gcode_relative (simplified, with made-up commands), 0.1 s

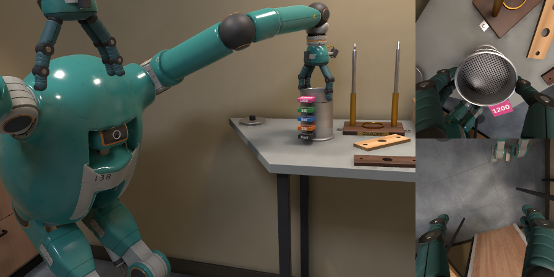R 402 -250 315, 0 0 -100, 0 100 0, 126, tips 0 -75 146, 12 74 147, -12 74 147. L 502 528 142, 0 0 -100, 87 -50 0, 91, tips 0 57 146, 12 -51 147, -12 -51 147. Base. Camera 969 -656 382, -58 76 -28, 80 59 -8

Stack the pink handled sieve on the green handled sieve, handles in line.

T2 G91 G1 X-0.1 Y-0.8 Z-1.3 A0.0 B0.0 C0.0 S76.8
